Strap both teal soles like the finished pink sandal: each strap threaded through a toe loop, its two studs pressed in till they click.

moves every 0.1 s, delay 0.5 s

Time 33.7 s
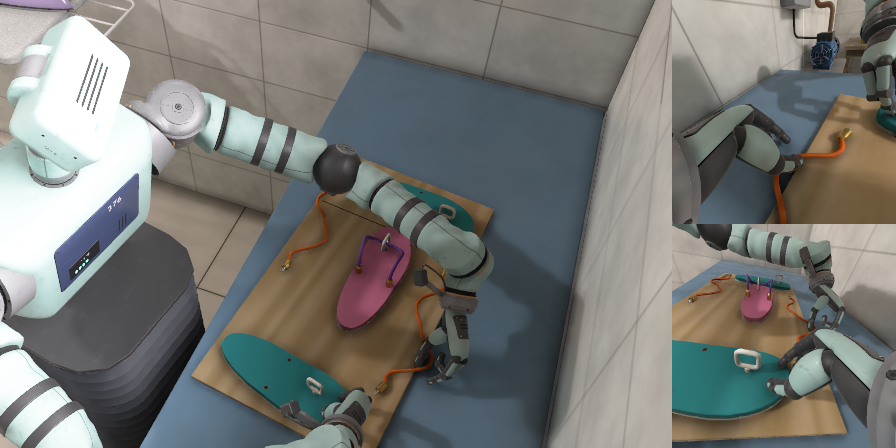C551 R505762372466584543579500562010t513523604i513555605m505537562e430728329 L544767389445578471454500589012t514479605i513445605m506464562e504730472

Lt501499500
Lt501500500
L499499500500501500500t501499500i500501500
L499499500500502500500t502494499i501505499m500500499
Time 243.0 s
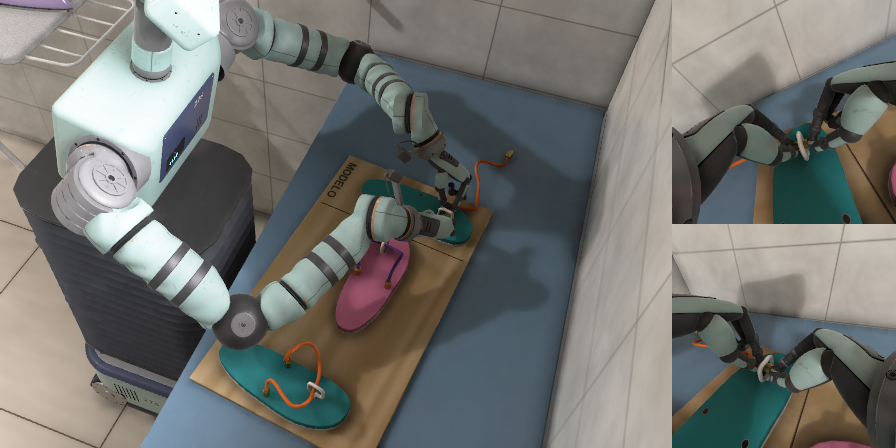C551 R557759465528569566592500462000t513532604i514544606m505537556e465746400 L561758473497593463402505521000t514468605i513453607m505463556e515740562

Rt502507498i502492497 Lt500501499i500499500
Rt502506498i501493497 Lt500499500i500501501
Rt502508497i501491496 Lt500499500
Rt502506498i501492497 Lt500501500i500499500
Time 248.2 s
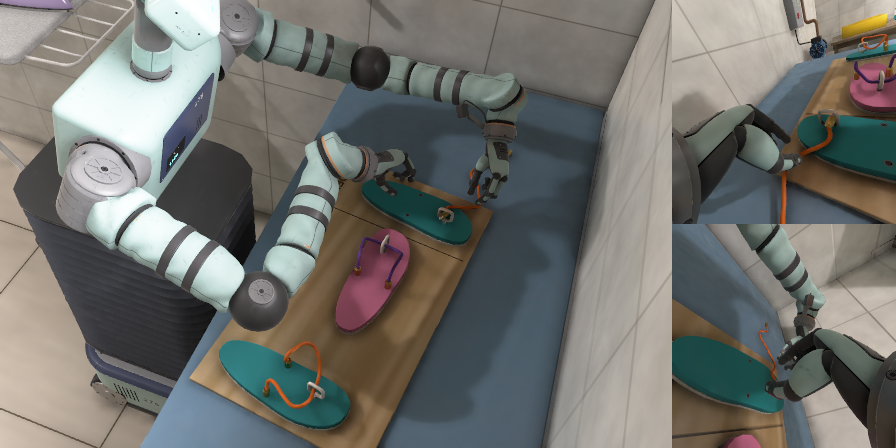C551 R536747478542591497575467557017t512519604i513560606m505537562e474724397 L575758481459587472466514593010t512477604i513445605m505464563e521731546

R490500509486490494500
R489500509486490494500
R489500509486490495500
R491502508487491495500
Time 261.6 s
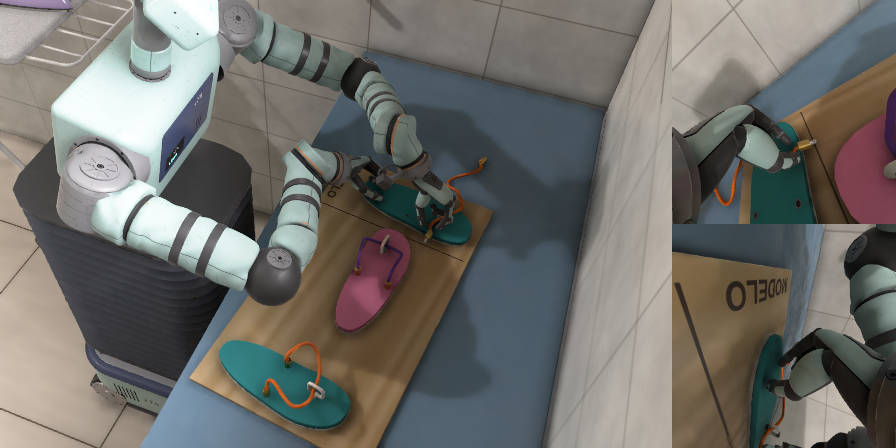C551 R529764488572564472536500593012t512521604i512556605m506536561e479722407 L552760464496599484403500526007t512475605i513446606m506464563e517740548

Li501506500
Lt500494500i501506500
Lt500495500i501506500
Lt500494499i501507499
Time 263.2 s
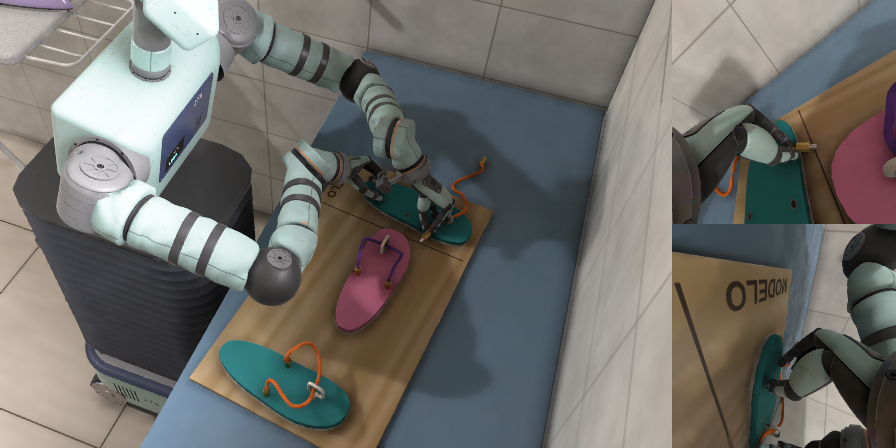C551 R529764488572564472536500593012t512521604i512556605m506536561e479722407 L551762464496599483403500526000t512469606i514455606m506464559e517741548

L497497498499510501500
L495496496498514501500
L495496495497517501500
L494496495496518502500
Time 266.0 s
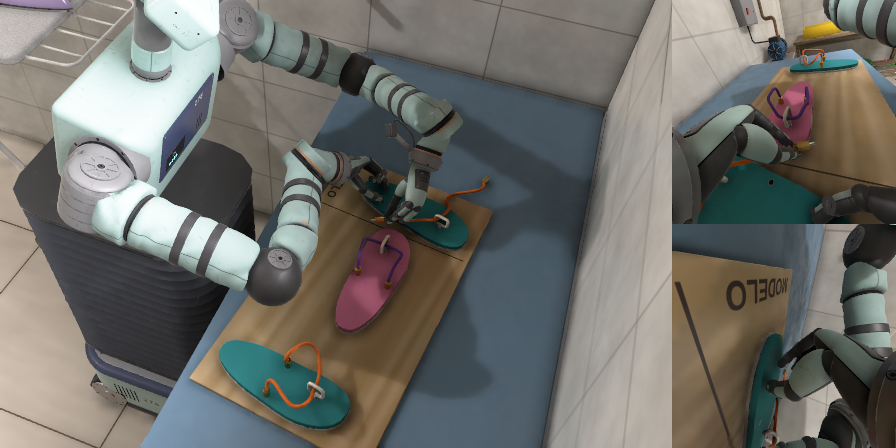C551 R529764488572564472536500593012t512520604i513555604m506536561e479722407 L531758466447584490482500598000t512468605i513454606m506463556e515742554

L500501500497500515500
L499501500497500515500i502511496m500500499
L499501500498500515500t501490497
L499501499499499514500
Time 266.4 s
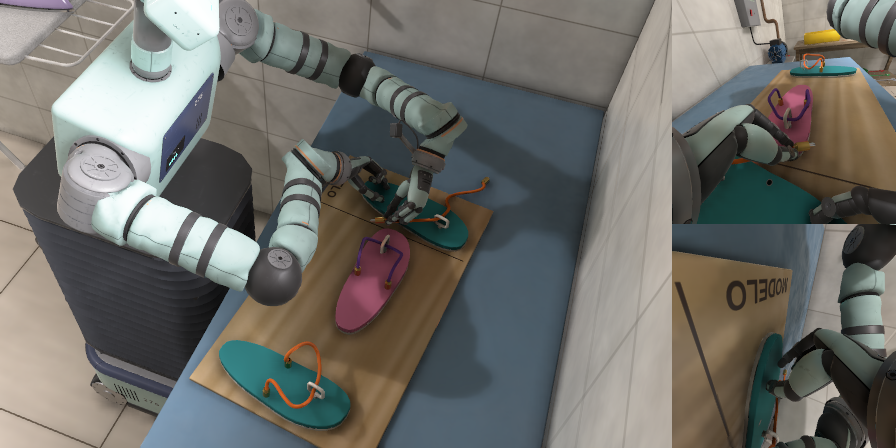C551 R529764488572564472536500593012t512520604i513555604m506536561e479722407 L531758466440579488481500598000t512468605i513454606m506463556e515742554

L498500499499499513500
L498500500499500510500
L498500500499500506500i502512497
hold
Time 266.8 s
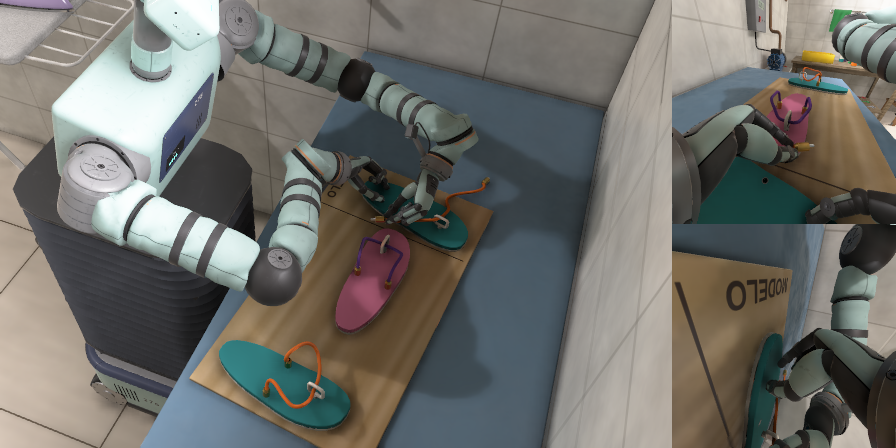C551 R529764488572564472536500593012t512520604i513555604m506536561e479722407 L532758467424563485482501598000t512468605i513453606m506463555e515743551

L497500499500500501500m500500501
hold
hold
hold
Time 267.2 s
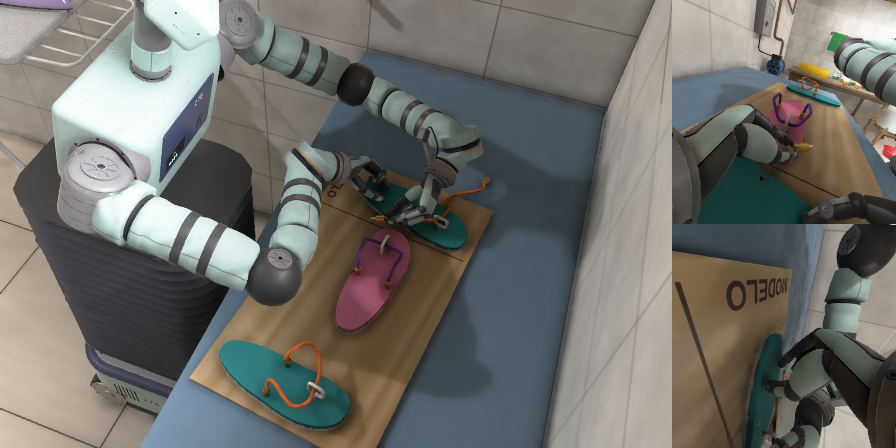C551 R529764488572564472536500593012t512520604i513555604m506536561e479722407 L532758466414548483481500598000t512467605i513453606m506463555e515744549

hold
Le507488504
Le511478509
Le511477508
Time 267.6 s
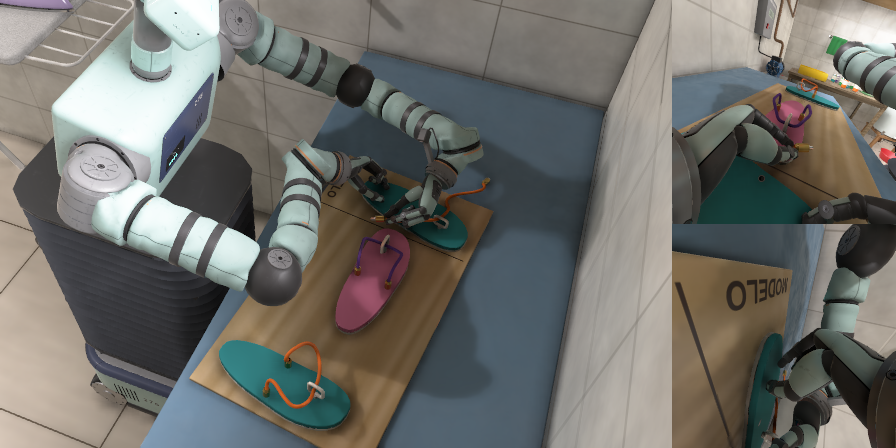C551 R529764488572564472536500593012t512520604i513555604m506536561e479722407 L532758466413547483481501598000t512468605i513453606m506463556e514745548

Le510477505
Le509478503
hold
hold
hold
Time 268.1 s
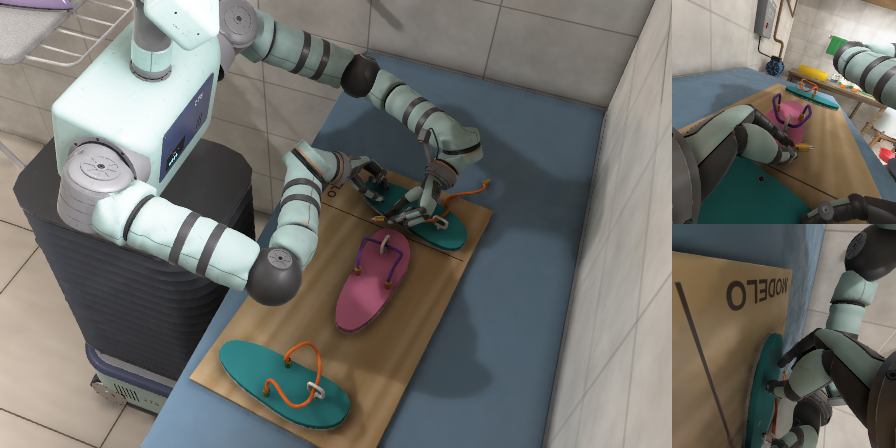C551 R529764488572564472536500593012t512520604i513554604m506536561e479722407 L532758466413547483481501598000t512468605i513453606m506463556e517740551

L498499500
L498498500501501498500t501489497i502512496m500500501
L498497500501503495500m500501502
L499496499501506491500e502498492
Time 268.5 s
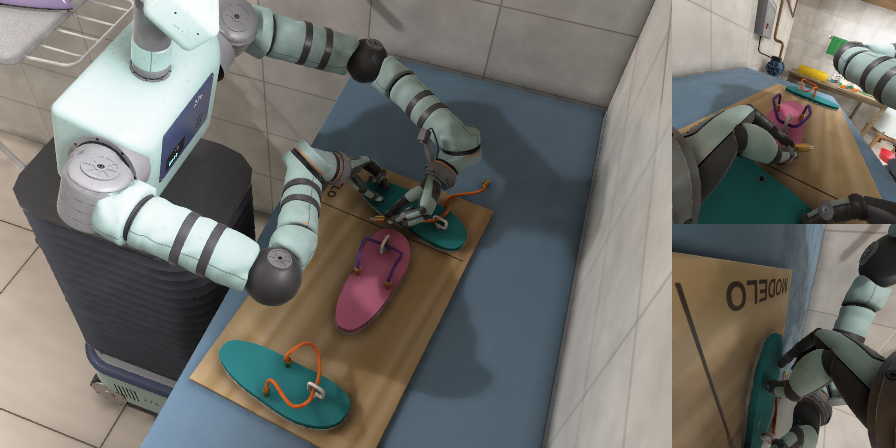C551 R529764488572564472536500593012t512520604i513555604m506536561e479722407 L532758466413547483481501598000t512468605i513453606m506463556e520732553

L499495498501508488500m500500502e502499489
L499493499501509486500e502498489
L500492499501509484500e503494491
L500493499501509484500e504490491
L500493499501509485500
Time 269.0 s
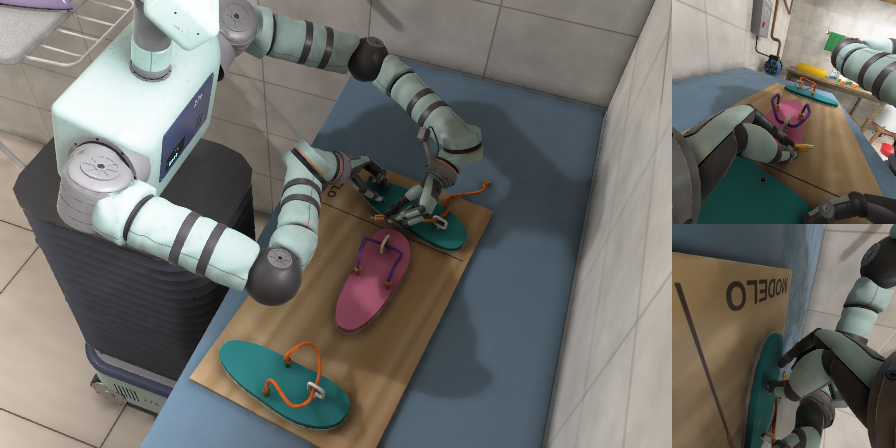C551 R529764488572564472536500593012t512520604i513555604m506536561e479722407 L532757467415552486484501599000t512468605i513453606m506463557e521731553

L500492499500509485500m500500499
L500493500499510485500
L500494500499509485500
L500494500498509485500
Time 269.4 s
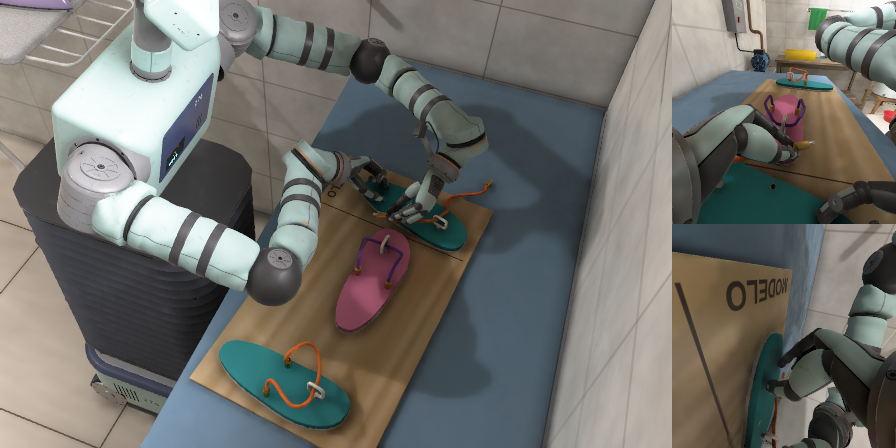C551 R529764488572564472536500593012t512520604i513555604m506536561e479722407 L532756466428569498498502600000t512468606i514453606m506463558e522729550

L501494502496509485500
L501495502495509485500
L501496502495509485500
L501496503495509486500
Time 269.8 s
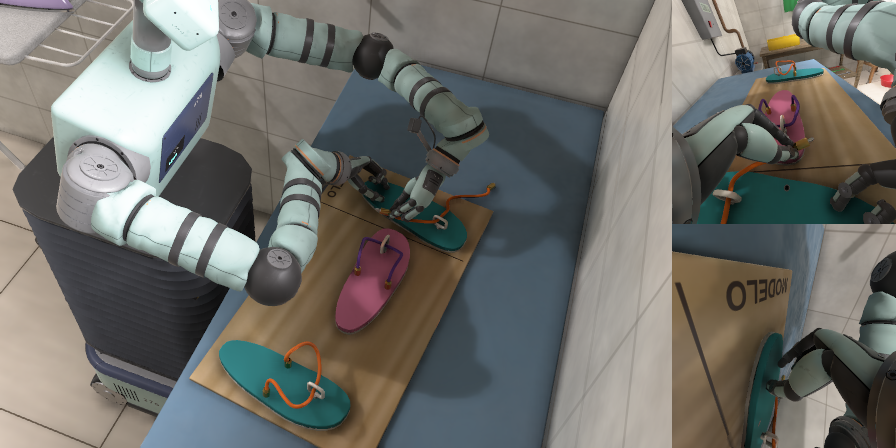C551 R529764488572564472536500593012t512521604i513555605m506536561e479722407 L533754466446584507513501599000t512468606i514454606m506463558e523725548

L501495503495509486500t501487496i502513496m500500499
L501495502495509485500t501486495i502514495
L501496502495509485500t501485495i502515495m500500498
L500496503495509486500
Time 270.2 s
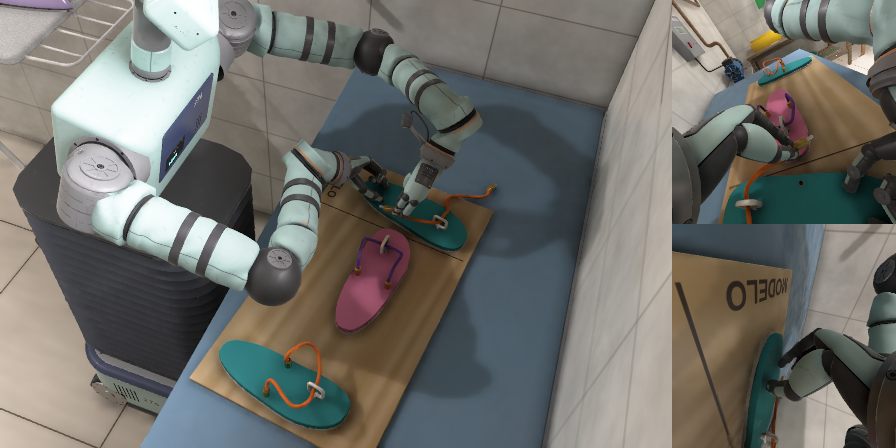C551 R529764488572564472536500593012t512521604i513555605m506536561e479722407 L535752467468595507527502596000t513469606i514454606m506463558e523723549

L500497503494509487500t501483494i503514495m500500498
L501498502492508487500t501485495i502512495
L501499503491508487500t502485494i502513494
L500500503490508487500t502484494i498512494
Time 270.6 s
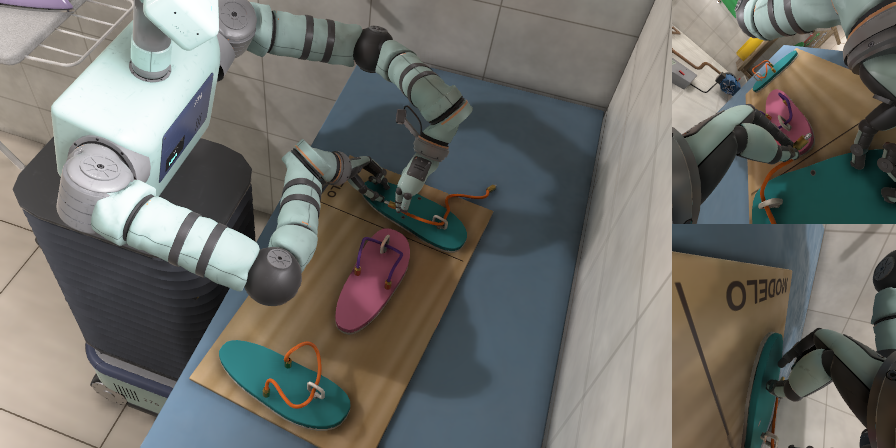C551 R529764488572564472536500593012t512521604i513555605m506536561e479722407 L536751468492600502541501591000t513469606i514456606m506463557e523723551

L500501503490508488500t503502501i496496501m500500502
L500502503490508488500t507488496i502510496m500500503
L500502503490508488500t507487495i502511495m500500502
L500501503490509488500t506501501i500498501
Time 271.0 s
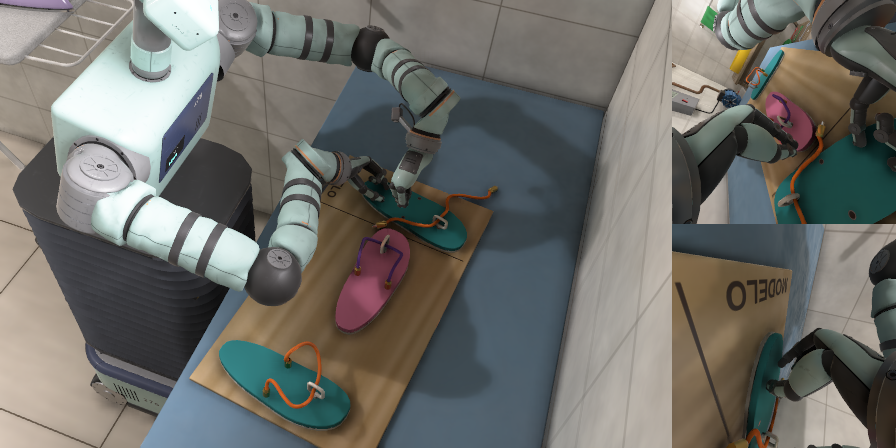C551 R529764488572564472536500593012t512521604i513555605m506536561e479722407 L538750469512599491552501585000t511463604i519461604m506463555e522726555

L500501502490509488500t506503501i500495502m500500502
L501502502490508489500t505503501m500501503
L501502503490507489500t505500500i501499500m500500504
L500501502491507490500t504498500i500501500
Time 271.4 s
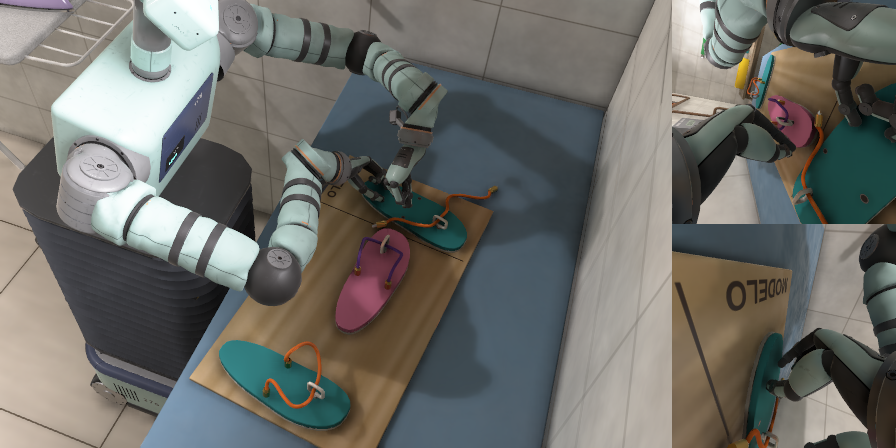C551 R529764488572564472536500593012t512521604i513555605m506536561e479722407 L538751470529592474563502578000t507461603i515462604m506463557e518732561

L500500501494506492500t504500500i500499500
L500500501496503495500t504501500i500497501
L500500500498501498500t504497499i501501500
Lm500500498
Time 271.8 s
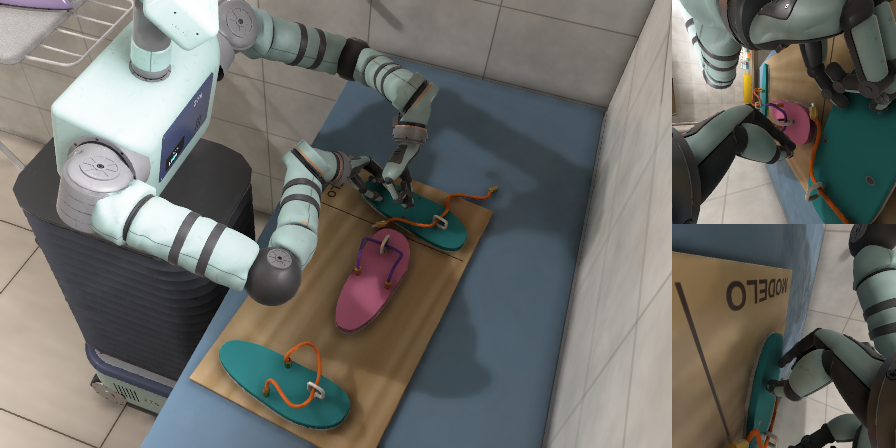C551 R529764488572564472536500593012t512521604i513555605m506536561e479722407 L539752470540580456573502568000t508463604i515459605m506464559e514740565

L499499500
Lt503499500i500501500m500500498
Lt503500500i500499500
Lt503501500
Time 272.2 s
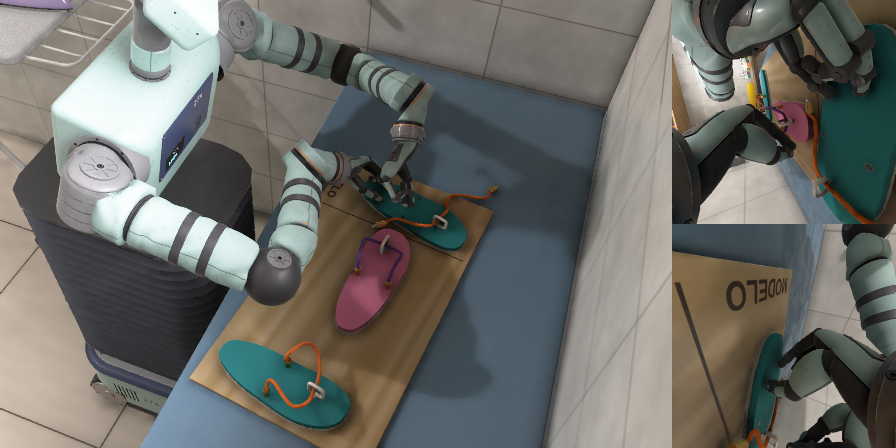C551 R529764488572564472536500593012t512521604i513555605m506536561e479722407 L540752471544571446578499563000t508463603i516459605m506463561e510745567

Lt503502500i500497501m500500501
Lt503500500m500501502
Li500497501
Lt503497500i501501500
L499499500500500501500t503499500i501500500
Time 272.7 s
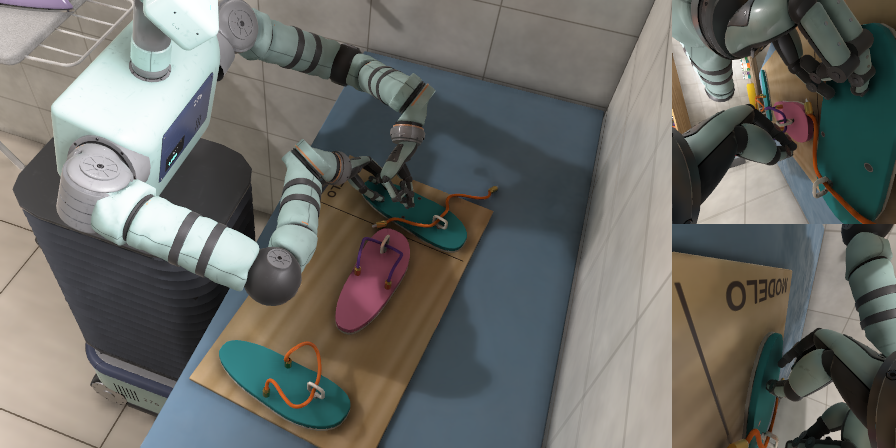C551 R529764488572564472536500593012t512521604i513555605m506536561e479722407 L540752471544571446578499563000t508463603i517461604m506463559e509746567

L499499500501498503500t502506501i499494502
L499498499502496507500t502513501i498486502m500499501
L499498499502494511500t502514501i498484502m500499502
L499499499503492513500i498490500
L499499500504491514500t501505500
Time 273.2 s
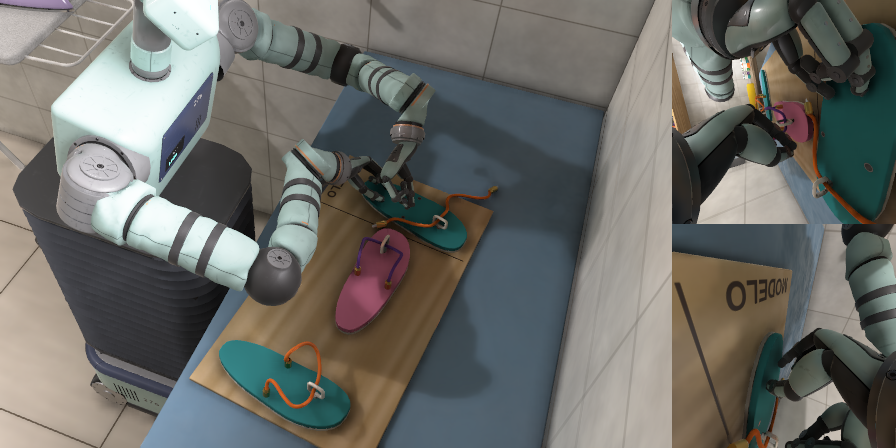C551 R529764488572564472536500593012t512521604i513555605m506536561e479722407 L540752471544571446578499563000t508463603i517459605m506464561e509746567

L499499500504491515500t501501500i499499499
L499499499503491515500i499500499
L499499499503491515500
L499499499504491515500t501500500
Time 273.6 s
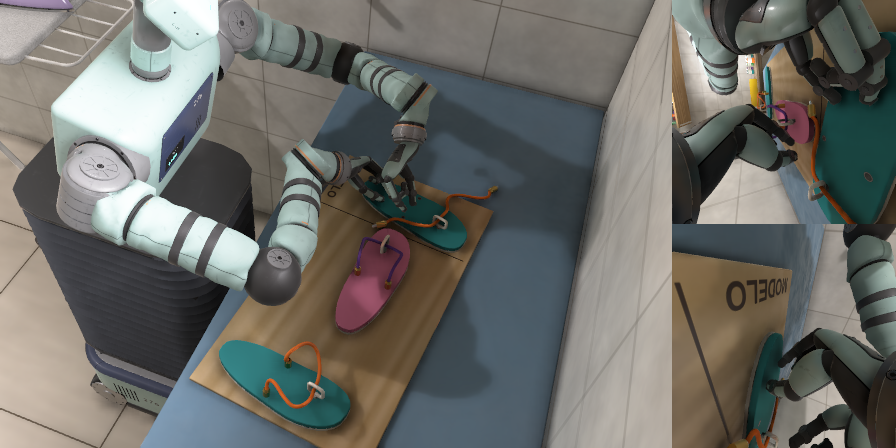C551 R529764488572564472536500593012t512521604i513555605m506536561e479722407 L539752471539577450574506567004t510473604i516449607m506463562e511744567

L499499500504491515500t501499501i499501500
L499500500504491514500
L499499499504492514500t501499500
L499499499503492515500
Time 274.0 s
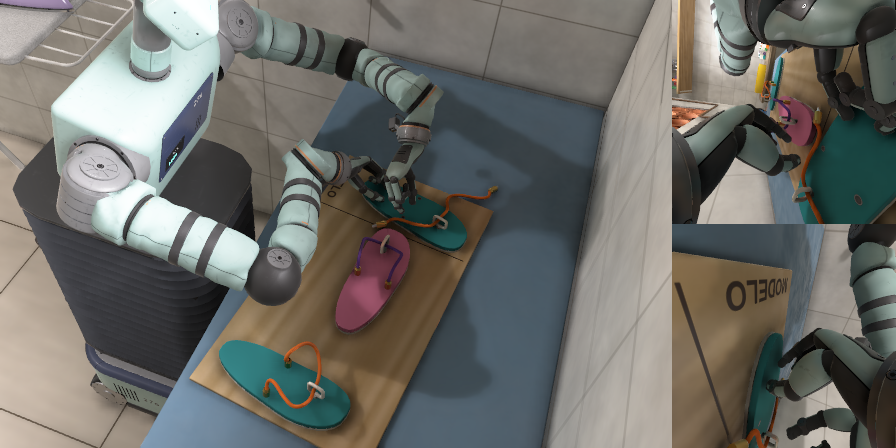C551 R529764488572564472536500593012t512521604i513555605m506536561e479722407 L539753471527587459561518577011t511477604i514444606m506463563e513741566

L500500500503491515500
L500500500504491515500
L499500500504491515500
L499500500504491514500
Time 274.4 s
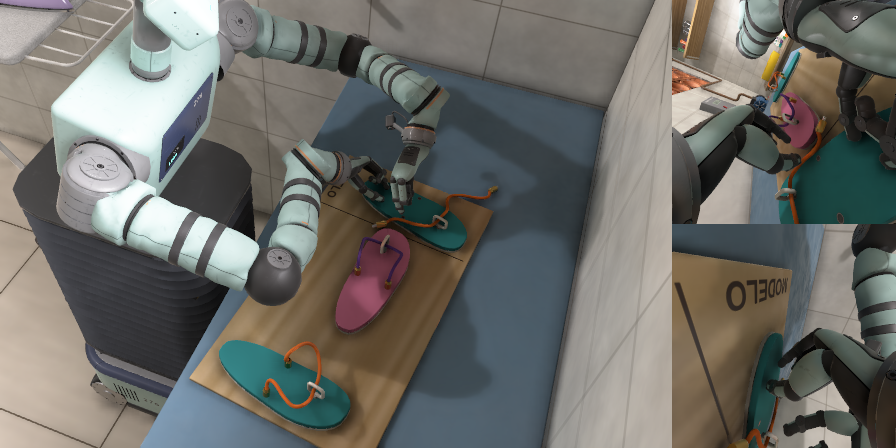C551 R529764488572564472536500593012t512521604i513555605m506536561e479722407 L538754471511594467544525586010t512476605i513445606m506463563e514738566

L499500500504491514500
L499500500503491515500
L500500500503491515500
L500501500504491515500
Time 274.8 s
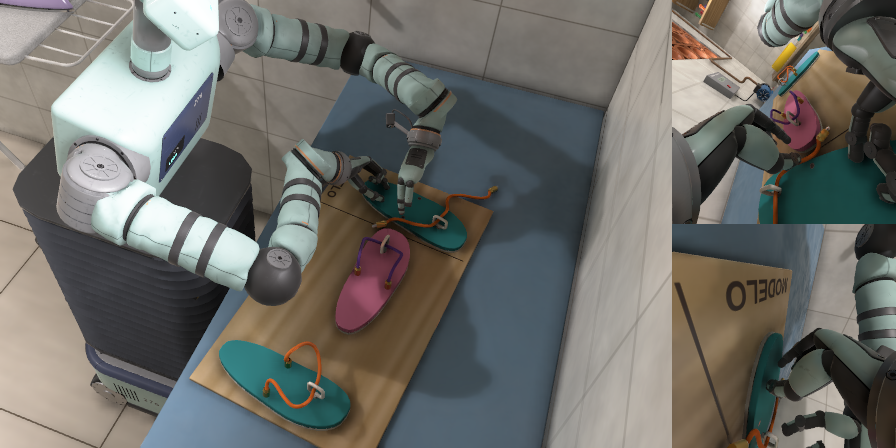C551 R529764488572564472536500593012t512521604i513555605m506536561e479722407 L538754471492596473526528592009t513476604i513445606m506463563e516736565

L499501500504491514500
L499500500503491514500
L499501500503491515500
L499501501504491515500
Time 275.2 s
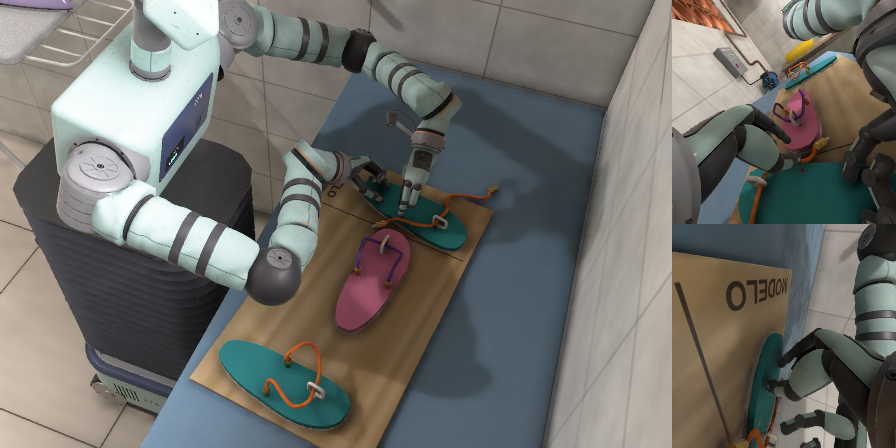C551 R529764488572564472536500593012t512521604i513555605m506536561e479722407 L537754471474593476506527596009t513476604i513445606m506463563e516734565

L499501501504491514500
L499501500504491515500
L498502500503492514500
L497503500503493512500
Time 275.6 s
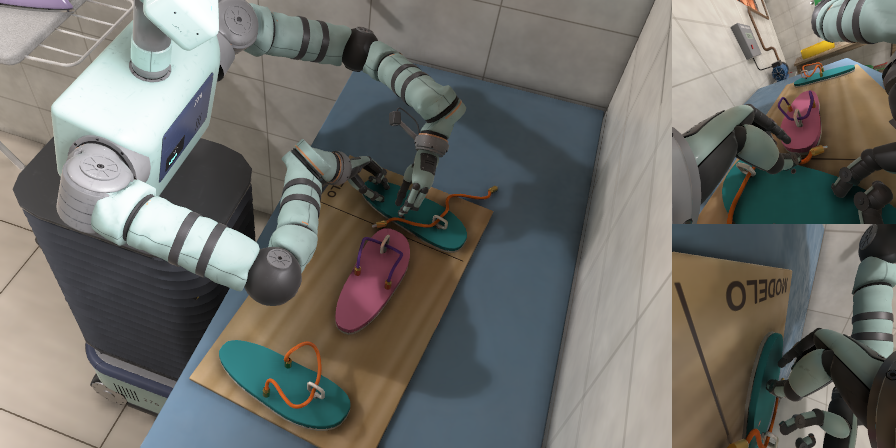C551 R529764488572564472536500593012t512521604i513555605m506536561e479722407 L537755471457587476487520597009t513476604i513445606m506463563e516734565

L496506499503494509500
L495509498502496506500
L494509498500498503500
L495507498500499501500
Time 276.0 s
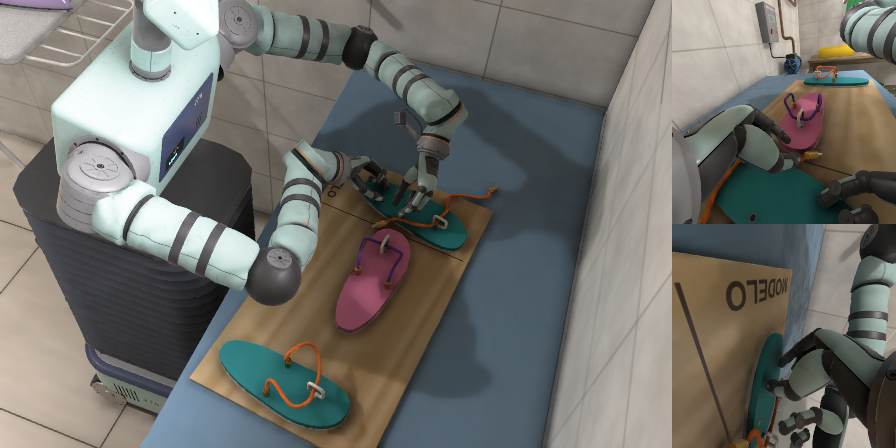C551 R529764488572564472536500593012t512521604i513555605m506536561e479722407 L536756471441576474470509595009t513476604i513445606m506463563e516733566

L497504499
hold
hold
L499500500
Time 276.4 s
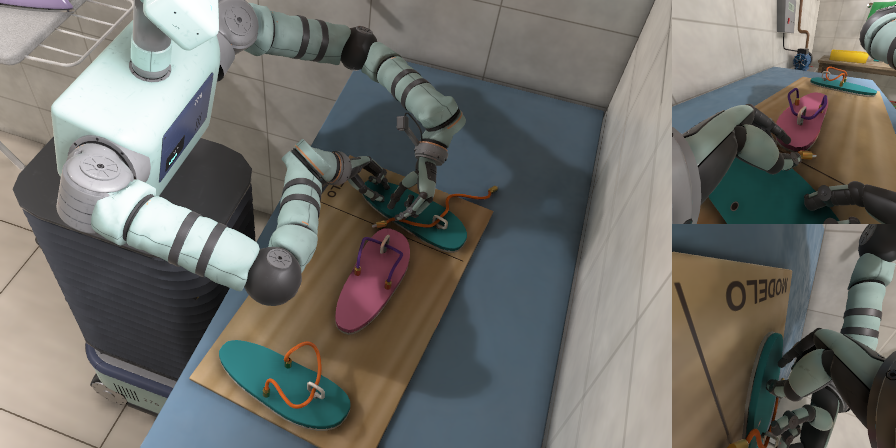C551 R529764488572564472536500593012t512521604i513555605m506536561e479722407 L534759471432568471461501592009t513476604i513445606m506463563e516734567

L498502499
L496505498
L496506498
L496506499
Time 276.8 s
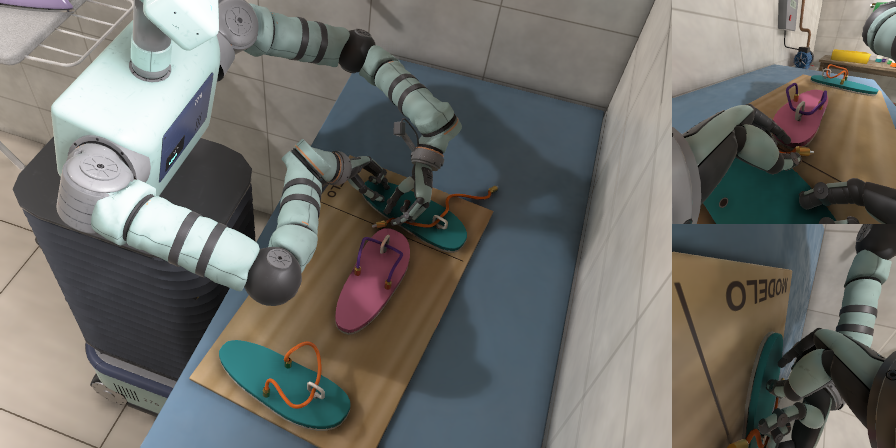C551 R529764488572564472536500593012t512521604i513555605m506536561e479722407 L533761470432567470460500592009t513476604i513445606m506463563e515736567

L497503499
hold
Lt500498500i500503500
Lt500496500i500505500
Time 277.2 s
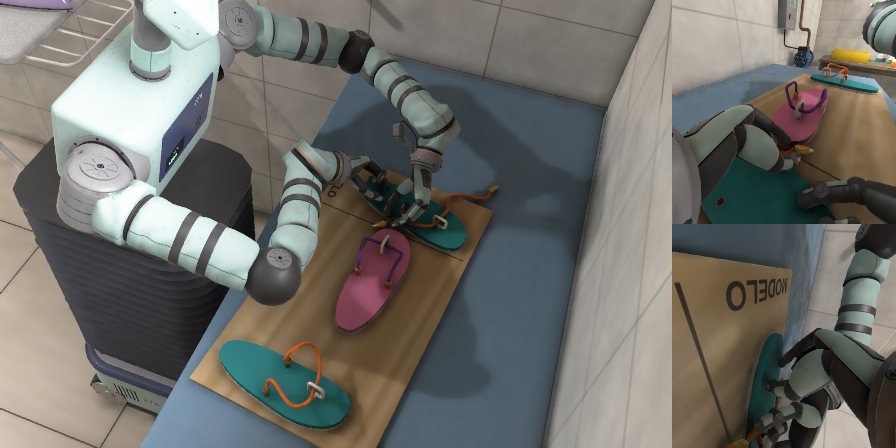C551 R529764488572564472536500593012t512521604i513555605m506536561e479722407 L532763470432567470460500592009t513476604i513445606m506463563e515737567

Li500505500
Lt500496500i501506500
Lt500496500i501506500
Lt500496500i501506499
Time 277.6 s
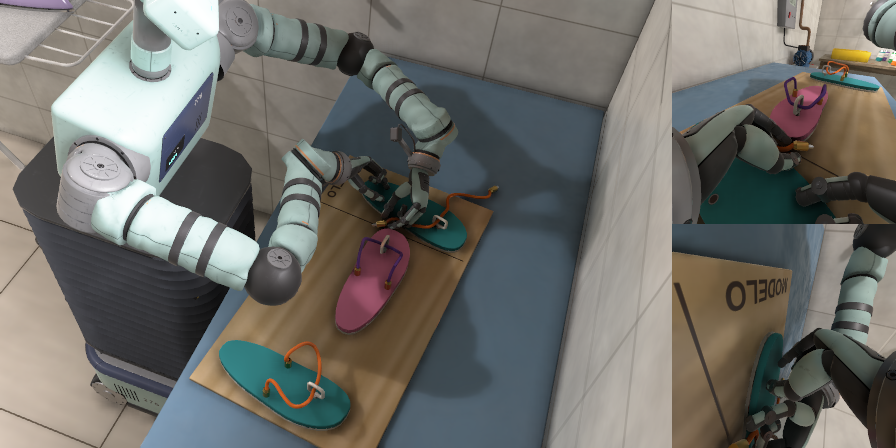C551 R529764488572564472536500593012t512521604i513555605m506536561e479722407 L532764470432567470460500591008t513476604i513447605m506463562e514738567

Lt500496500i500502499
Lt500495500
Lt500494500
Lt500493500
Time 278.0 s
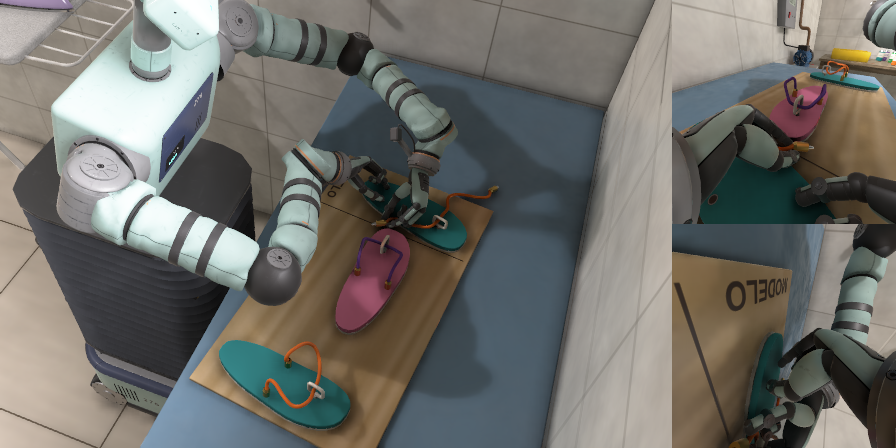C551 R529764488572564472536500593012t512521604i513555605m506536561e479722407 L532764470432567470460500592002t513472604i513452606m506463562e514738567

Lt500495498i501506498
Lt501490497i502511497m500500498
Li502512497
Lt501490497m500500497
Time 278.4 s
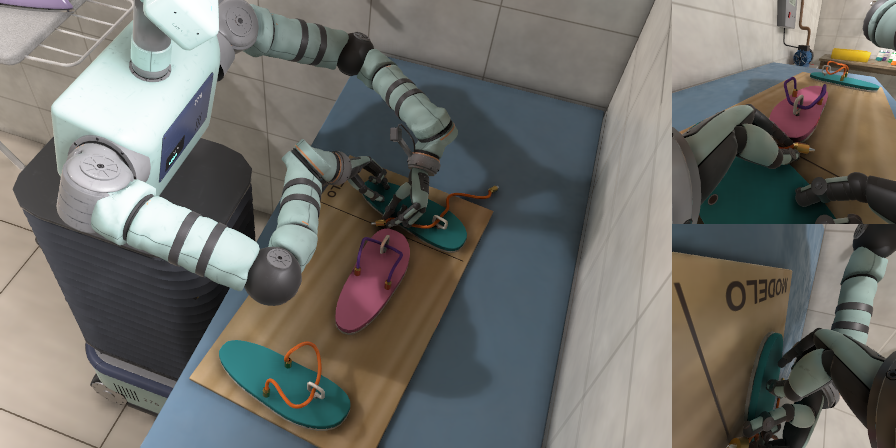C551 R529764488572564472536500593012t512521604i513555605m506536561e479722407 L532764470432567470460500592000t513470605i513452606m506463562e514738567

hold
Lm500501498
hold
hold
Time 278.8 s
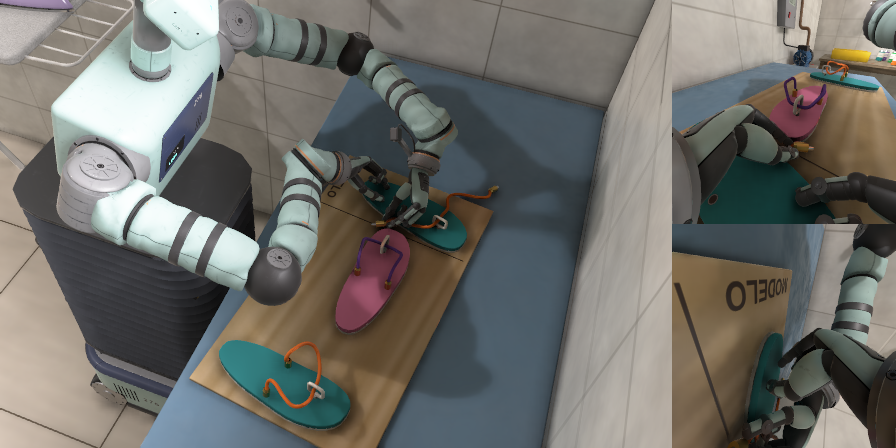C551 R529764488572564472536500593012t512521604i513555605m506536561e479722407 L532764470432567470460500592000t513468605i513452606m506463562e514738567

L499497499501501498500
L499494499502502495500
L499491499503503491500
L500488499504504488500
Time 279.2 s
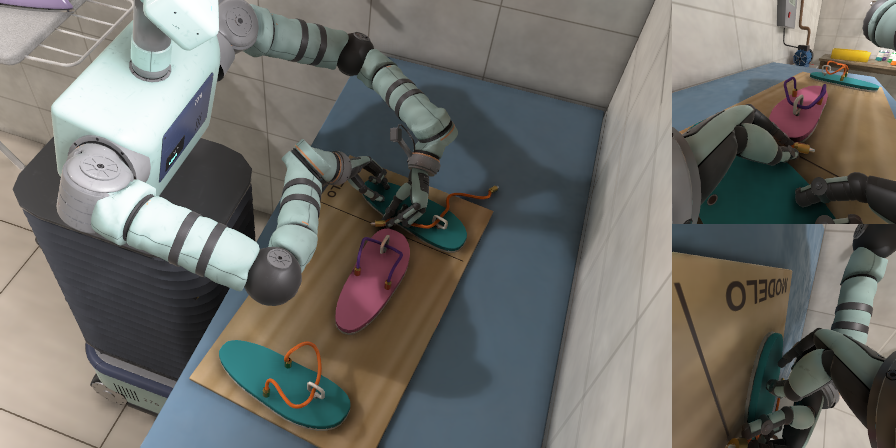C551 R529764488572564472536500593012t512521604i513555605m506536561e479722407 L532765470432567470460500592000t512468605i514454606m506463559e514738566

L500488499505505486500
L500490499504506485500
L500492499503506484500
L500494500503506484500
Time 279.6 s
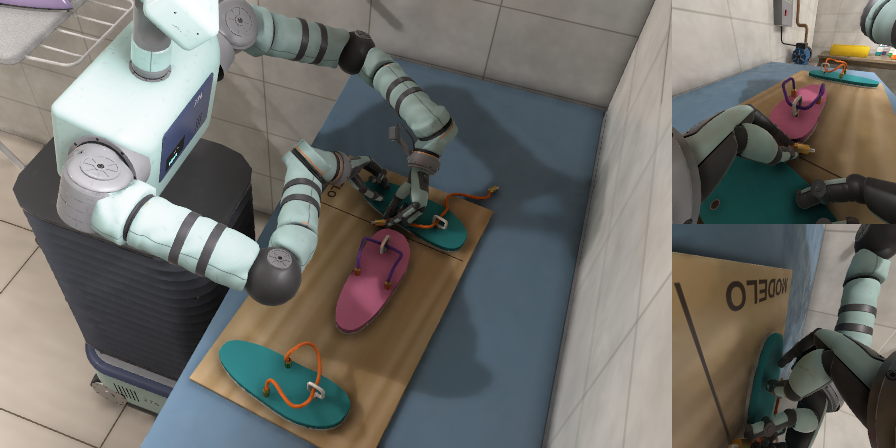C551 R529764488572564472536500593012t512521604i513555605m506536561e479722407 L532763470435571473462500592000t512468605i514454606m506463559e515737566

L500494500503507484500
L500494499503507485500
L500494499502506485500
L500495500502506484500
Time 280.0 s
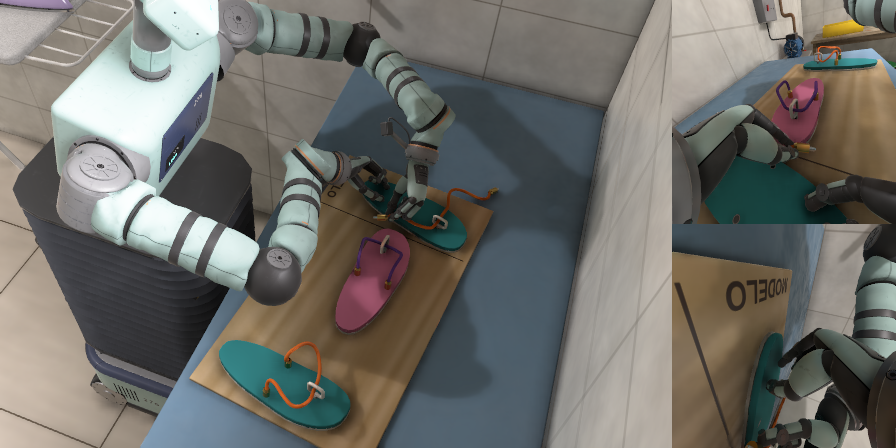C551 R529764488572564472536500593012t512521604i513555605m506536561e479722407 L533760470451585482470502595000t512468605i514454606m506464559e517731566

L500495500503507484500m500500499
L500495500503507484500m500500498
L500495500503507484500
L500495500503506485500
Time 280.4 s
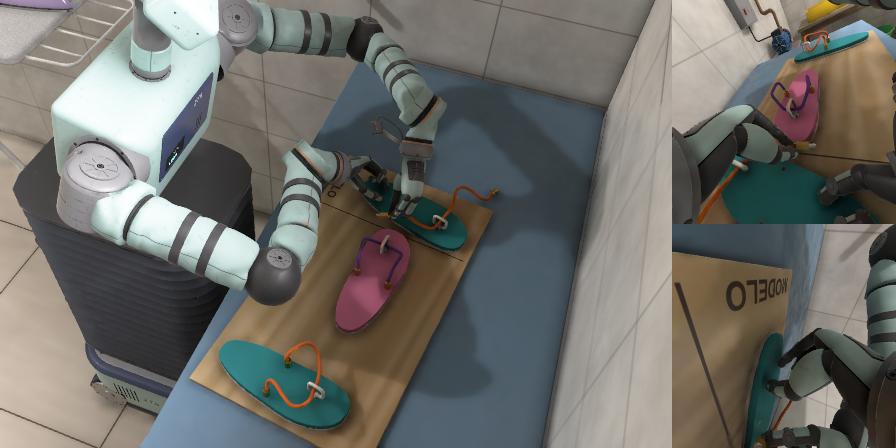C551 R529764488572564472536500593012t512521604i513555605m506536561e479722407 L534758470472595490480504598000t513468605i514454606m506464559e519727565

L499496499502506486500m500499499
L499496500502506487500
L499497500502504490500t501488496i502511496m500500499
L500498500501502494500t501487496i502512496m500500498
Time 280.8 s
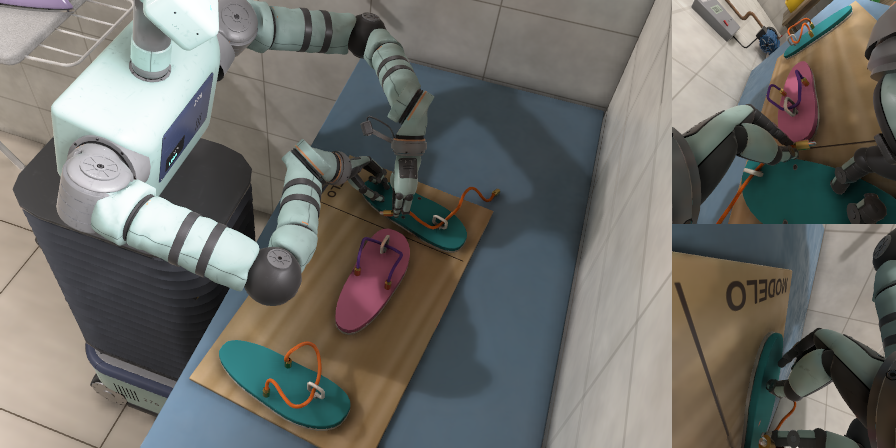C551 R529764488572564472536500593012t512521604i513555605m506536561e479722407 L535757470496600496491504600000t513468605i514454606m506463557e520725565

L499498500500501497500
Lm500500498
Lt501486495m500499498
Li502512495
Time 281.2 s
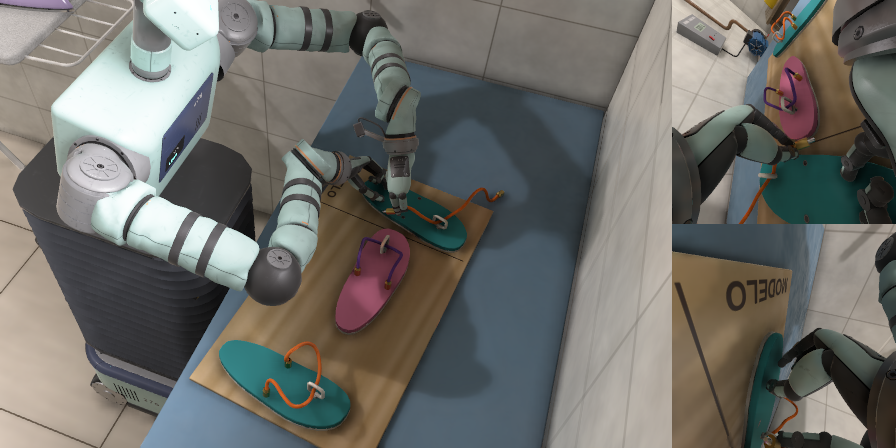C551 R529764488572564472536500593012t512521604i513555605m506536561e479722407 L536755470516599499501501600000t513468605i514454606m506463556e520723565

hold
hold
hold
L500499500500502498500
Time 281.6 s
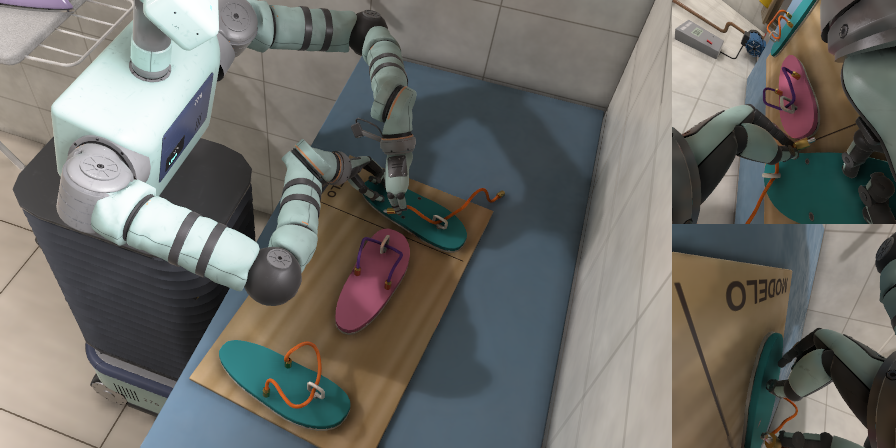C551 R529764488572564472536500593012t512521604i513555605m506536561e479722407 L536755470520598499502500600000t513468606i514455606m506463554e520723565

L500499500498504495500
L500499500497507492500
L500499501496509490500
L501499501495511489500
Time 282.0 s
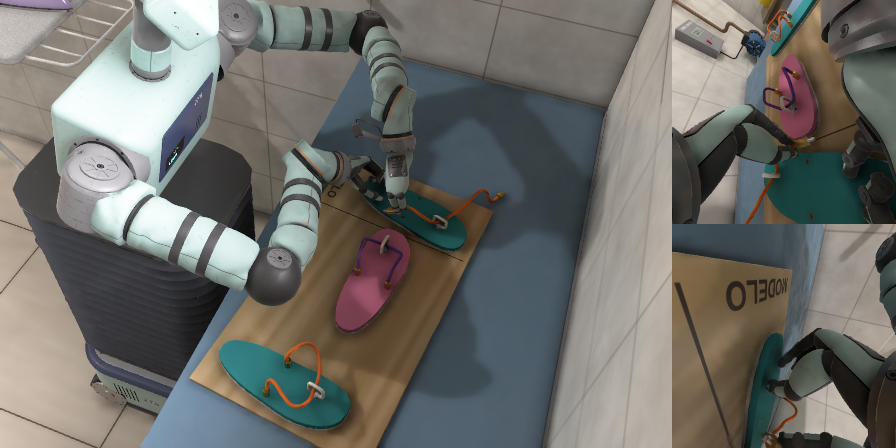C551 R529764488572564472536500593012t512521604i513555605m506536561e479722407 L536755470520598499502500600000t513467605i514454606m506462553e520723565

L501500501494512488500
L501500501494512488500e492515508
L501500501494511488500
L501500500494511488500
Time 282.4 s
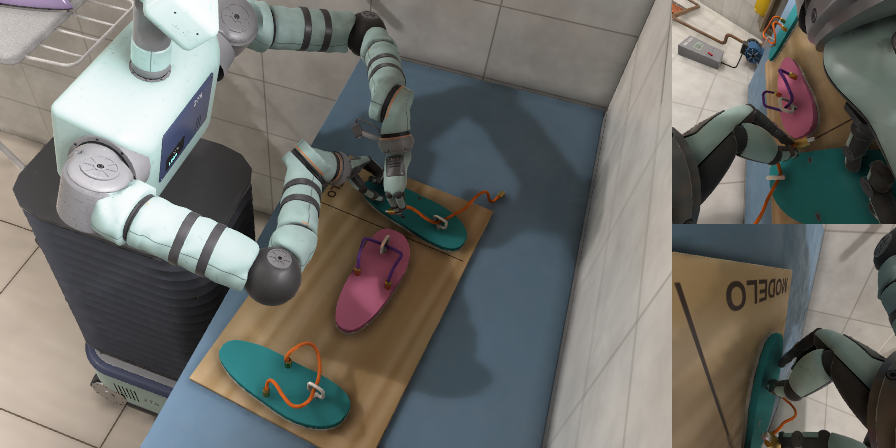C551 R529764488572564472536500593012t512521604i513555605m506536561e479722407 L536755470529596494511503599000t513467605i514454606m506462553e519724566

L501499501495512488500
L502500501495512488500
L502500501494511488500
L502500501494511487500
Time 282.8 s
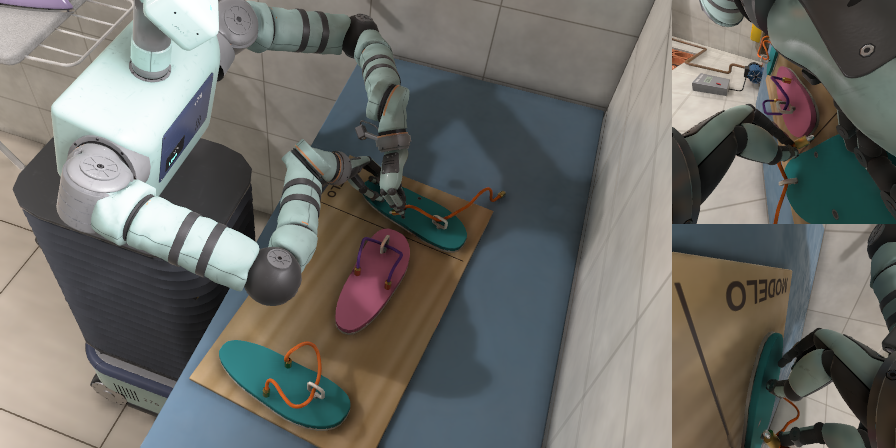C551 R529764488572564472536500593012t512521604i513555605m506536561e479722407 L538755470543588479529508595000t513467605i514454606m506462553e516729571

L501500501494512487500
L502500501495512488500
L502500500495511488500
L502501500494511488500
